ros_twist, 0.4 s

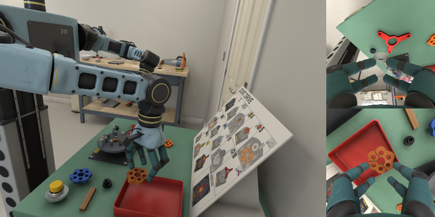R 527 -177 73, -2 -1 -100, -90 43 1, 50, tips 19 -32 131, 19 34 132, -19 24 130, -19 -21 130. L 345 169 119, -18 -43 -88, 92 -38 0, 17, tips 19 17 109, 19 -16 109, -19 -13 107, -19 13 108. Base. Camera 647 -584 403, -20 92 -34, 97 24 9

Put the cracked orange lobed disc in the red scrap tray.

right_twist: {linear: {x: 0.038, y: -0.045, z: -0.076}, angular: {x: 0.01, y: -0.01, z: 0.00}}
right_gripper: {position: 0.036}
right_thumb: {thumb_x: 0.000, thumb_y: 0.000, thumb_z: 0.000}
right_index: {index_x: 0.000, index_y: 0.000, index_z: 0.000}
right_middle: {middle_x: 0.000, middle_y: 0.000, middle_z: 0.000}
right_ring: {ring_x: 0.000, ring_y: 0.000, ring_z: 0.000}
left_twist: {linear: {x: 0.000, y: -0.001, z: 0.000}, angular: {x: 0.00, y: 0.00, z: 0.00}}
left_gripper: {position: 0.002}
left_thumb: {thumb_x: 0.000, thumb_y: 0.000, thumb_z: 0.000}
left_index: {index_x: 0.000, index_y: 0.000, index_z: 0.000}
left_middle: {middle_x: 0.000, middle_y: 0.000, middle_z: 0.000}
left_ring: {ring_x: 0.000, ring_y: 0.000, ring_z: 0.000}
cmd_vel: {linear: {x: 0.000, y: 0.000}, angular: {z: 0.000}}
